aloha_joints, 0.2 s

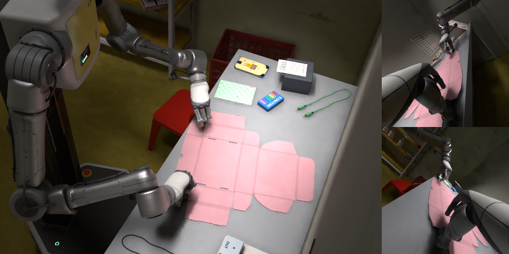R joints -4 28 -7 117 71 -67 -61, 476 -220 868, 25 27 -93, 25 91 33, 19, tips 15 25 122, 17 74 123, 7 47 81, -11 44 72. L joints 0 23 -25 120 53 -60 -47, 479 88 871, 25 -27 -93, -24 91 -33, 18, tips 16 -26 122, 18 -74 124, 7 -47 80, -11 -44 71. Torso joints 850. Base. Camera 620 -1074 2152, -10 66 -74, 98 19 3
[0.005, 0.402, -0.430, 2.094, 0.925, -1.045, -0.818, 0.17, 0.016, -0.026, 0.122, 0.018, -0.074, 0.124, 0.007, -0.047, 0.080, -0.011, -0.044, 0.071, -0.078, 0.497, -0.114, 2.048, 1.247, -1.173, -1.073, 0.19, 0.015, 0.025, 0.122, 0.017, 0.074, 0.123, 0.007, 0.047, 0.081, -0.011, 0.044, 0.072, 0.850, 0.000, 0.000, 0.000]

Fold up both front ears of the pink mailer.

[0.006, 0.397, -0.430, 2.103, 0.930, -1.044, -0.808, 0.03, 0.017, -0.037, 0.119, 0.017, -0.074, 0.124, 0.007, -0.047, 0.080, -0.011, -0.044, 0.071, -0.078, 0.494, -0.112, 2.060, 1.256, -1.171, -1.064, 0.04, 0.017, 0.037, 0.120, 0.018, 0.073, 0.124, 0.007, 0.047, 0.081, -0.011, 0.043, 0.072, 0.850, 0.000, 0.000, 0.000]
